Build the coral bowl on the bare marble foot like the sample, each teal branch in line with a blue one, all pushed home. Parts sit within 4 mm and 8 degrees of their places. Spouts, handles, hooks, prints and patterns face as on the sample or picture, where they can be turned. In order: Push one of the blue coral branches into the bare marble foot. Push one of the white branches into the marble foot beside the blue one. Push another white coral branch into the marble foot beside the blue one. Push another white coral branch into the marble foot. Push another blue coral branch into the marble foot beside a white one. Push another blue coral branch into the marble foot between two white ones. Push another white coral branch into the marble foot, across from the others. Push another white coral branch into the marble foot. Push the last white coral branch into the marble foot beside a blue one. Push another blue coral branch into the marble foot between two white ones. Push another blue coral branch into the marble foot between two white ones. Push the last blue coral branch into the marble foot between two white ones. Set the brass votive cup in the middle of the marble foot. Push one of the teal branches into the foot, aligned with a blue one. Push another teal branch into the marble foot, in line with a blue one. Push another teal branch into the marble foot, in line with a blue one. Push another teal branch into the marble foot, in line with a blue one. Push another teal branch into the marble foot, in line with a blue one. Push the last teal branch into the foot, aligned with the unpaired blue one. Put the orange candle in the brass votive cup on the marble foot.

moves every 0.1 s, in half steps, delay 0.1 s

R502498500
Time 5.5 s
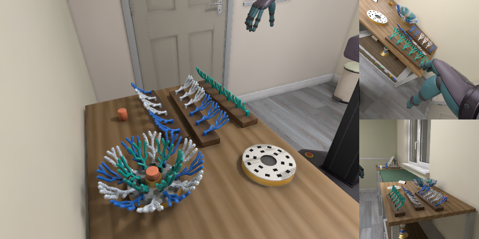C534 R587562518500600500414500449096t515488623i521606624m504606625r487607622l472604602e658459484

Rm500498500
Ri498500500m500481499r500489501l500498501
Ri496500500m500456485r500458494l502476507
Ri495500500m502444462r502436467l506446496
Rm502458456r503448447l507438468
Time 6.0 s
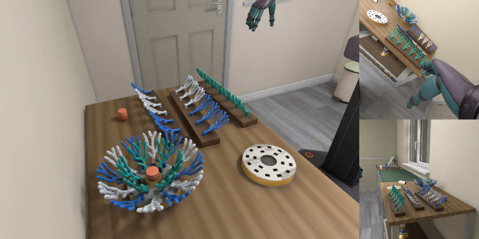C534 R587562518500600500414500449081t515488623i518606624m504562610r488564615l474578609e658459484

Ri498500500m502481468r502475456l504461454
Rl502488462
Rm500499493
Rm500500495r500501495l501501494
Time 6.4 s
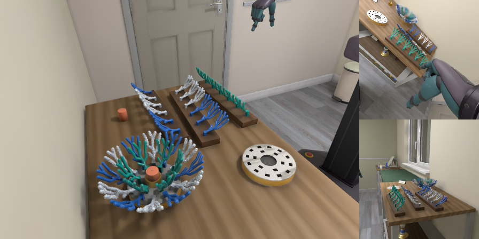C534 R587562518500600500414500449072t515488623i516605624m506543578r490539571l479539562e658459484

B504500498
Rl500500499 B514499493
B528498487
B541497481
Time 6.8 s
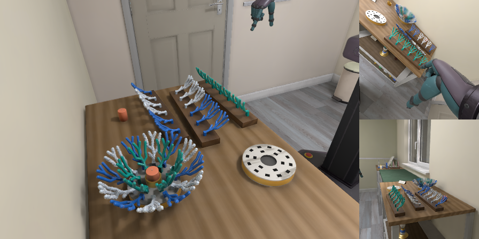C534 R584561518500600500413500450072t515488623i516605624m506544574r490540567l479539560e654459483

B552497475
B559496471
R500500498 B562495470
B562495470
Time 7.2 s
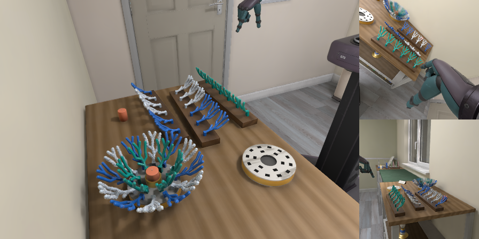C534 R566562516500600500409500457072t515488623i516605624m506544574r490540567l479539560e633459475

B558495472
B552496475
B543497479
B531498485
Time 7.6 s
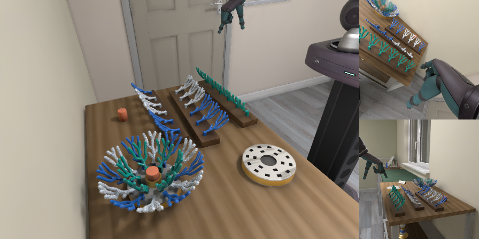C534 R549562516500600500407500464072t515488623i516605624m506544574r490540567l479539560e613459470

B517499491
hold
hold
hold
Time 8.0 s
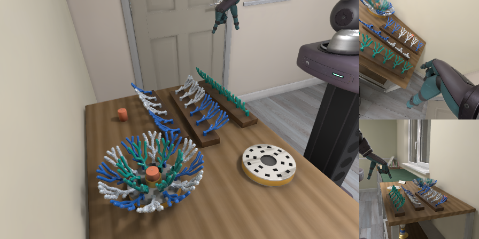C534 R546562516500600500406500466072t515488623i516605624m506544574r490540567l479539560e610459470

hold
hold
hold
hold
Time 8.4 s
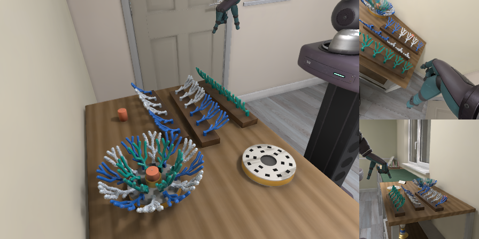C534 R546562516500600500406500466072t515488623i516605624m506544574r490540567l479539560e610459470

hold
R492508494500504500500t500510501i499490501
R478520489500510500500t500512501i499489501
R455538479500518500500t500513501i500487501
R433556472502528500500t500512500i500487500
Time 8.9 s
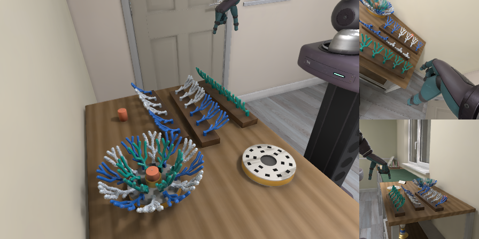C534 R544563515500600500405500469057t515498624i515595625m506544574r490540567l479539560e608459470

R411574462502538500500t500513500i500487500
R393584455502548500500t500513500i500488500
R385582449502556500500t500512500i500488500
R380570447504564502500t500511500i500488500
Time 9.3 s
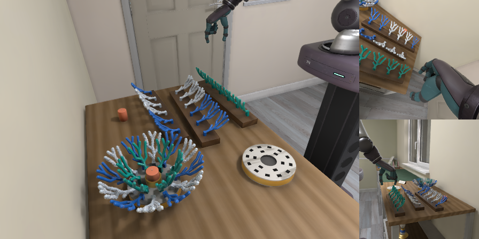C534 R530575510501600500401501489035t515512624i515580625m506544574r490540567l479539560e600462472

R387548449504566500500t500509500i500488500
R397530453504566500500t500509500i500495500
R405516459504562500500t500508500i500495500e407522405
R409506463504558502500t500504499i500494499r500500499e402528375
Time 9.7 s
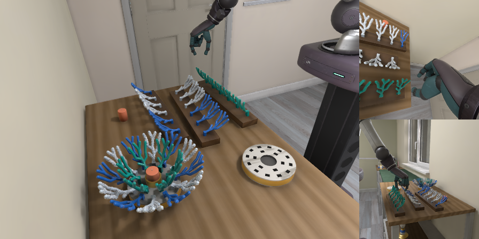C534 R513583503502600501403502523017t515524625i515569625m506543574r490540567l479539560e587466464

R415502464504554502500t502517495i503478494m500500498r500500497l500500498e400542349
R417496466504552502500t501506499i501494499m501500500r500500499l501500500e401558329
R413494462504554500500t499499501i499504501m500500501r500500501e403584313
R401492459504560500500l500500501
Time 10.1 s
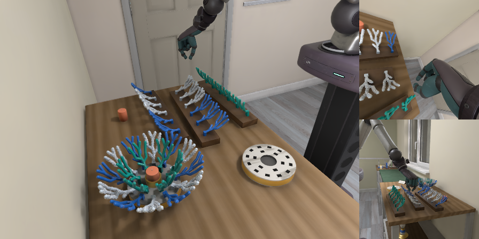C534 R500584497503600501414502551000t516535622i517556623m507543573r490540565l479539559e571474440

R389494455504564500500r500500501
R381502449506566500500
R378518447506564500500t500499500
R391546451506556500500
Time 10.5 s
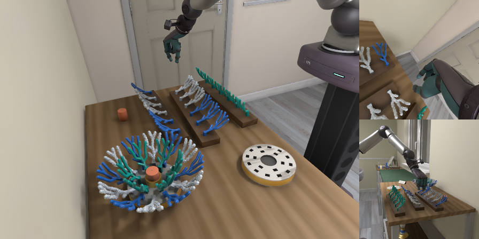C534 R482585491504600501435502576010t515529624i515564625m506544575r490540566l478539560e557499413

R407572459504546502500
R427588468502532502500
R445590476500522502500
R462576483500514500500
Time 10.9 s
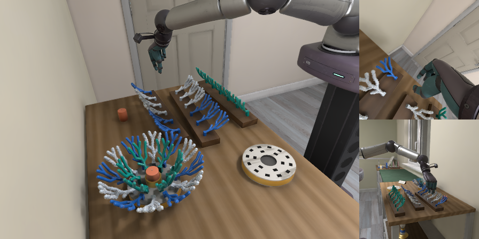C534 R467595484505600503455500589011t515528624i515564625m506544575r490540566l478539560e549522410

R474558489500508500500
R486536494
hold
hold
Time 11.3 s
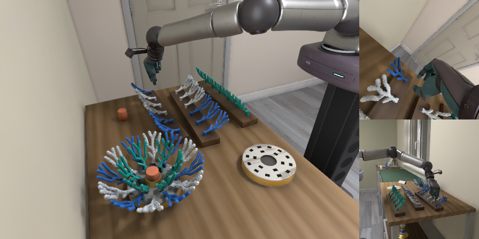C534 R463604482505600503459500591011t515528624i515564625m506544575r490540566l478539560e547529412

hold
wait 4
R502496502
hold
hold
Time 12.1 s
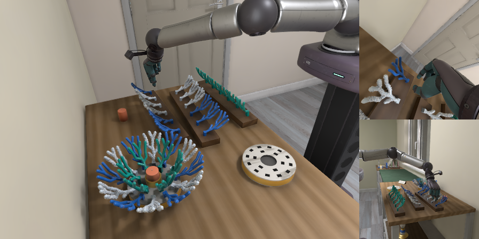C534 R463605482505600502459500591011t515528624i515564625m506544575r490540566l478539560e547529412

hold
R500504500500502500500
R496512498
R490526496
R484536496498502500500
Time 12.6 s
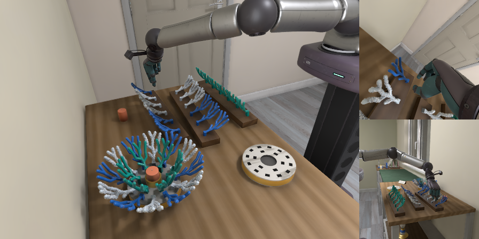C534 R462606482505600502460500592011t515528624i515564625m506544575r490540566l478539560e547531413

R484544496
R488544498t500505500i500496500e491544518
R494536498
R498526500
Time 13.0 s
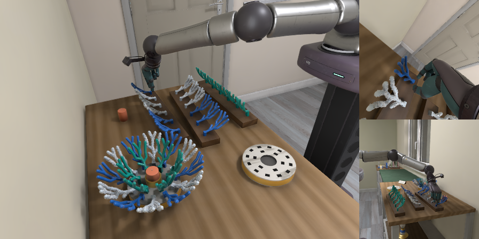C534 R460612482505600502461501592008t515530624i515563625m506544575r490540566l478539560e546537416

R500514500t500504500i500496500
Rt500504500i500496500
R502502500t500504500i500496500
Rt500504500i500501500
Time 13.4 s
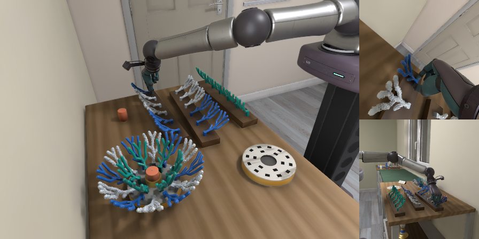C534 R459615482505600502461501592001t515535624i516559626m506543575r490540566l478539560e546538416

Rt501503499i501496499m500500499r500500499
Rt501508497i502490497m500500497r500500497l501500498
Rt501512495i502485494
R502494500m500500497r500500497l501501497
R502486500t501513496i502486495m500500497r500500497
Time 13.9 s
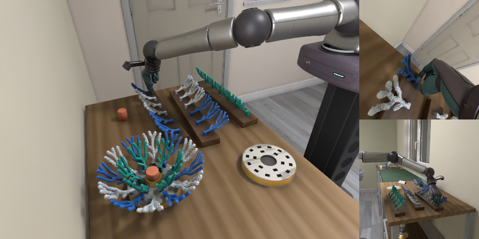C534 R460615482505600502461501592000t515536624i516557625m506544572r490540564l479539558e546538416

R502470500m500500497r500500497l501500498
R502456500m500500497r500500497l500500498
R508446492500502502500t501514495m500500497r500500497l500500498
R517438482500504502500
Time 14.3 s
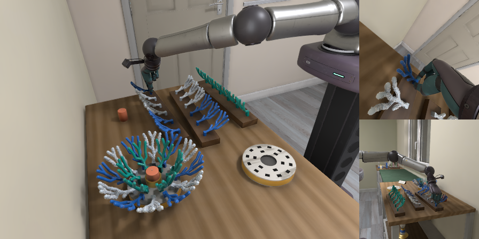C534 R460611481505600502461501592000t515536624i516557625m506544569r490540561l479540555e546535415

R535436459500508502500m500500497r500501497l500501498
R552438435500512502500
R571444408500516502500m500500497l500501498
R587450388500518502500e569464380
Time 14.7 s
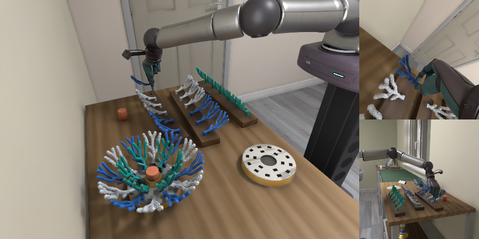C534 R465601475504600501465500594000t515537624i516558625m506544566r490541558l478541553e551527404

R599454375500522502500m500501498r500501499l500501498
R604460371500524502500
R608466367500528504500
R608474367500532504500m500500499r499502499
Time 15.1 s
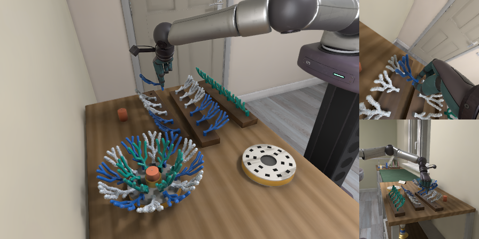C534 R479594456502600501476500597000t515537624i516558625m506545563r490541557l478542551e565522384

R608484365500534504500e607502401
R608492363500536504500e610514409
R610496363502538504500
R610498363502538504500
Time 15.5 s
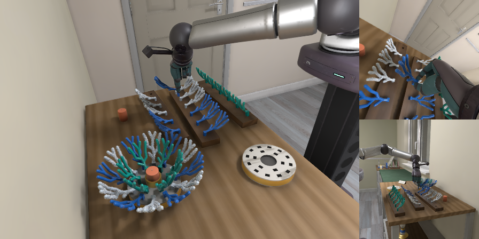C534 R496592434499600501494499600000t515537624i516558625m506545563r490543556l478542551e582522369

R610498363502536504500
R608500363502534504500e609514447
R608500363502534502500e607514455
R608502365502532502500e599514463
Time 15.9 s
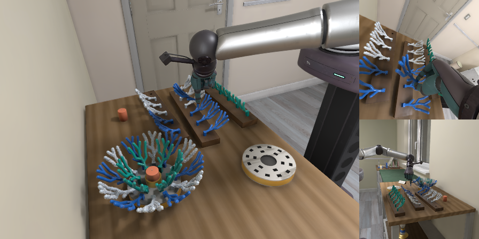C534 R513592413497600503513498599000t515537624i516558625m506545563r490543556l478542551e600524360

R604510369502530502500e591512471
R601520375502528502500e581514478
R591536385500524502500e572522482
R581552396500520502500
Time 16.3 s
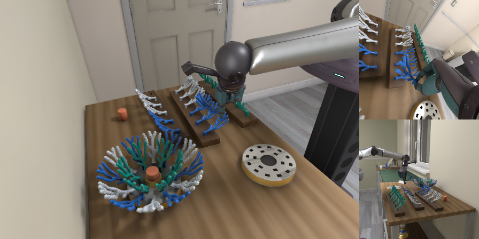C534 R529594392495600505528497596000t515537624i516558625m506545563r490543556l478542551e614526356

R570562412500514500500
R558566428500510500500
R543554449t503513495
R529542465500504500500
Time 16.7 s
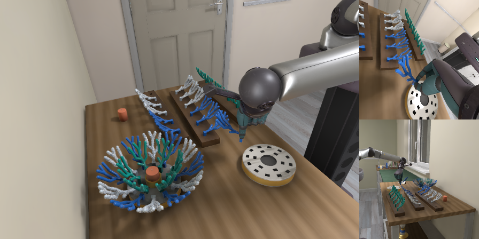C534 R539603378495600505536497593000t515537624i516558625m506545563r490543556l478542551e620531354

R517524482
hold
hold
hold
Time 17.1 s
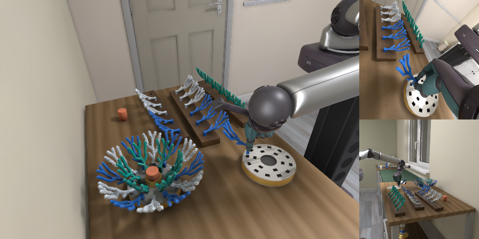C534 R542607375495600506537497593000t516537624i516557625m506545563r490543556l478542551e621532354

hold
R500502504500498500500
R500506504500496500500
R500510504500494498500
R502514504
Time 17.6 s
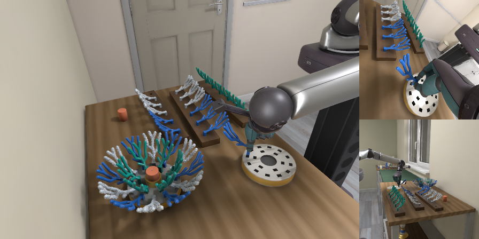C534 R542608375495600506536496593000t516537624i516557625m506545563r490543556l478542551e621533354

R502514504
R502514504
R500512502
R500510502
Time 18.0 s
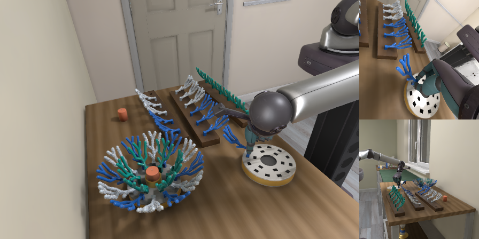C534 R542610375496600506535496594000t516537624i516557625m506545563r490543556l478542551e621534354

hold
hold
hold
R502506502t501516495i503484494
R502512502t502522491i504477490
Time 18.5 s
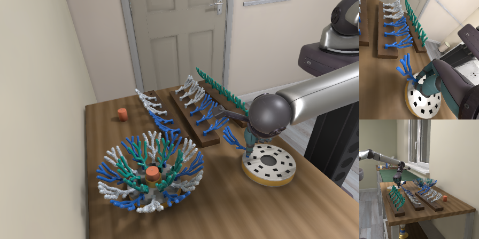C534 R542611375496600506535496594000t516537624i516557625m506545563r490543556l478542551e621534354

R502520502t502523491i504476489e504518500
R502528502i504476489
R500534502
R500538502
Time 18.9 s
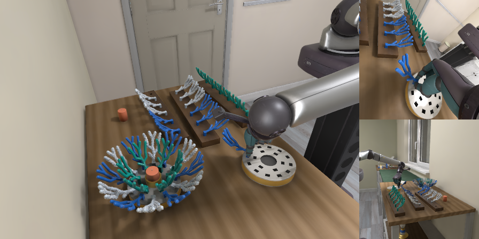C534 R542613375496600506535496594000t515537624i517557625m506545563r490543556l478542551e621536354

R500538502
R500532502
R500530502
hold
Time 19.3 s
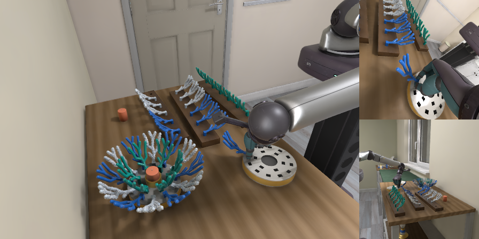C534 R542615375495600506535496594000t514538623i516557625m506545563r490543556l478542551e620537354

hold
R500512502
R502496502t502517493i503481492
R502494502t501506498i501494498
Rt500499500i500501500
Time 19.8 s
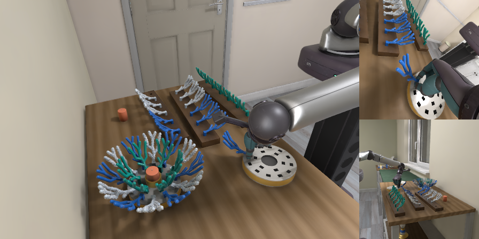C534 R542615375496600505535496594000t514537623i516558625m506545563r490543556l478542551e620537354

Rt500497500i500503500
hold
hold
hold
